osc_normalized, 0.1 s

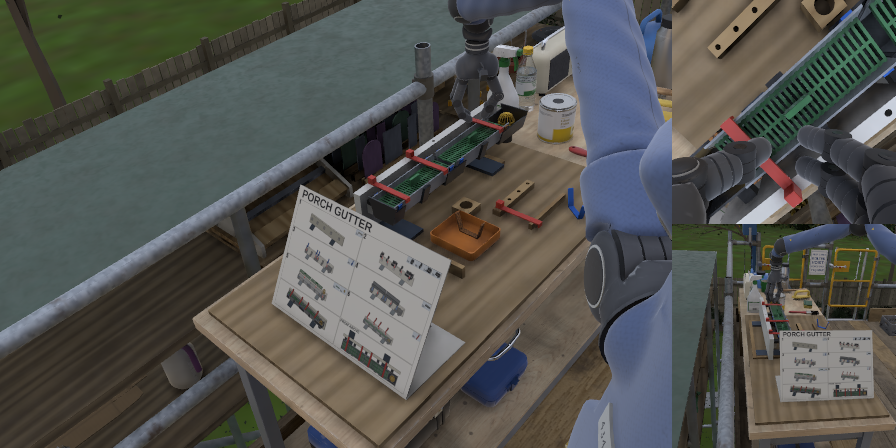R 215 -1163 205, 0 2 -100, 100 9 1, 22, tips 0 -23 177, 15 22 178, -15 22 178. Base. Camera 348 389 1050, 15 -78 -61, -99 -9 -13

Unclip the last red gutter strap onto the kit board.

[0.022, -0.070, -0.003, 0.000, 0.000, 0.000, 0.70, 0.000, 0.000, 0.000, 0.000, 0.000, 0.000, 0.000, 0.000, 0.000, 0.000, 0.000, 0.000]
